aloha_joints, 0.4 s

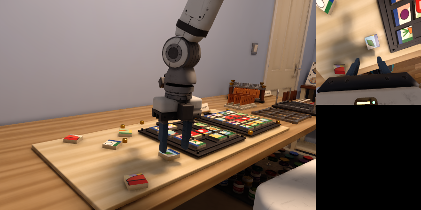R joints -19 25 132 -1 22 29, 424 124 65, 1 -1 -100, -14 -99 0, 52. Torso joints 537. Base. Camera -15 506 292, 79 -58 -21, -58 -81 6
[-0.334, 0.434, 2.306, -0.026, 0.390, 0.501, 0.47, 0.537, 0.000, 0.000, 0.000]

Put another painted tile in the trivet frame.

[-0.602, 0.500, 2.226, 0.001, 0.406, 0.848, 0.47, 0.537, 0.000, 0.000, 0.000]
